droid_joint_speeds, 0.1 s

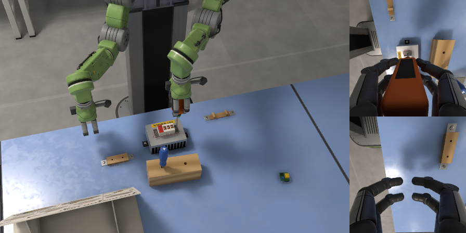R joints 32 -18 37 90 127 139 95, 368 -375 82, 0 0 -100, 100 0 0, 16, tips 18 -16 131, 18 16 131, -18 16 130, -18 -16 131. L joints -35 -3 64 55 111 158 -40, 444 -59 210, -1 0 -100, 99 -10 -1, 33, tips 19 23 146, 18 -27 145, -18 -24 145, -18 26 146. Torso joints 752. Base. Camera 1252 -358 1319, -56 20 -81, 28 96 5

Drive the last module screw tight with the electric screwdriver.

[0.00, 0.00, 0.00, 0.00, 0.00, 0.00, 0.00, 0.87, 0.000, 0.000, 0.000, 0.000, 0.000, 0.000, 0.000, 0.000, 0.000, 0.000, 0.000, 0.000, 0.00, 0.00, 0.00, 0.00, 0.00, 0.00, 0.00, 0.86, 0.000, 0.000, 0.000, 0.000, 0.000, 0.000, 0.000, 0.000, 0.000, 0.000, 0.000, 0.000, 0.000, 0.000, 0.000, 0.00]
